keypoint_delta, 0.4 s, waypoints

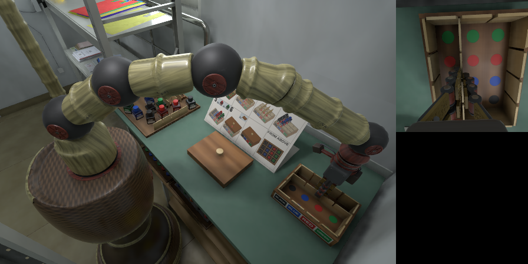R 412 661 345, 0 100 0, -76 0 -65, 2. Base. Camera 715, -1 72 70, 100 2 0

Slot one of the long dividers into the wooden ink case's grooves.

R500502499511500511488500491 B500500500
